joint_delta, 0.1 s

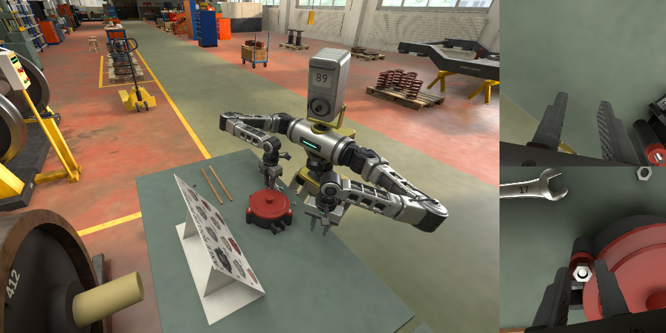R joints 99 26 -90 124 -81 89 -79, 304 -48 94, 0 0 -100, 5 100 0, 26. L joints 91 67 -77 122 -82 102 77, 358 270 121, 0 0 -100, 38 -93 0, 32. Torso joints 357. Base. Camera 888 539 774, -51 -64 -58, -78 62 0

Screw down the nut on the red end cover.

R483500516501491515208500 B500500500
